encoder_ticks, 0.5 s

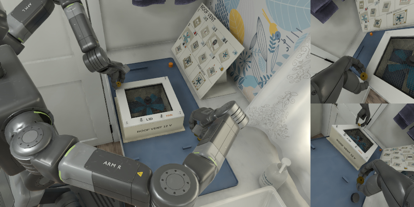R joints 95 60 -102 80 128 -66 -70, 488 -315 103, 1 0 -100, 18 98 0, 18, tips 15 28 124, 23 61 126, 6 61 125, -10 42 57, -22 42 51. L joints 118 14 -120 122 76 -85 140, 386 70 114, 0 0 -100, -83 -56 0, 30, tips 15 -24 125, 24 -69 125, 7 -69 125, -10 -40 66, -22 -39 59. Torso joints 346. Base. Camera 38 -630 822, 42 53 -74, 80 -61 2
3127,2735,893,2958,3506,1292,1247,18,15,28,124,23,61,126,6,61,125,-10,42,57,-22,42,51,3387,2209,688,3438,2916,1077,3645,30,15,-24,125,24,-69,125,7,-69,125,-10,-40,66,-22,-39,59,346,0,0,2048

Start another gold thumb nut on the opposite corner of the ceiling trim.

3137,2509,928,2793,3555,1034,978,3,15,38,122,22,56,124,6,56,123,-11,42,56,-21,42,51,3386,2207,688,3438,2915,1077,3647,31,15,-24,125,24,-69,125,7,-69,125,-10,-40,66,-21,-39,59,346,0,0,2048
